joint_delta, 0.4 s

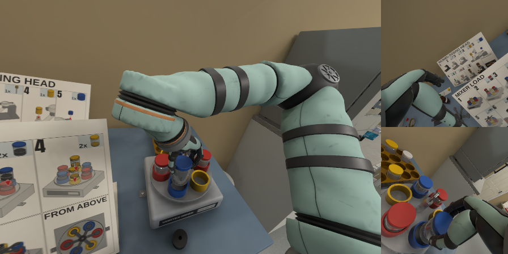R joints 149 69 -102 126 -123 148 -74, 408 -217 173, 0 0 -100, 0 -100 0, 38, tips 12 11 105, 18 62 105, 3 62 105. L joints 156 79 -73 83 160 -146 98, 457 266 455, 0 0 -100, -100 0 0, 81, tips 13 10 103, 18 -89 104, 3 -90 105. Torso joints 112. Base. Head -38 15. Camera 240 -57 415, 64 -59 -49, -58 -79 19

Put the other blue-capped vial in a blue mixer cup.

R479511521524495485539485t501516498i500490498m500496499 L499500500500500500500500
